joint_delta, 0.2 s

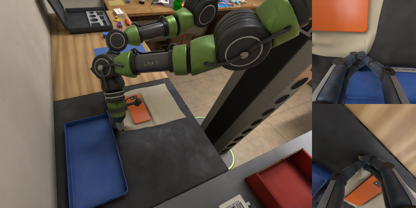R joints -6 12 70 33 -57 122, 570 -118 22, -1 -1 -100, -61 -79 2, 0, tips 0 -7 145, 12 4 147, -12 4 147. L joints -27 33 39 -34 -92 -56, 569 39 25, 0 -2 -100, -3 100 -2, 0, tips 0 3 145, 12 -6 147, -12 -1 147. Torso joints 749. Base. Camera 585 368 558, -27 -57 -77, -95 30 11

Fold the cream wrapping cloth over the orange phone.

R503501508510474473500t500517492i500487494m500487494 L496477550491490465500t500484492i500515493m500512493 B500500500
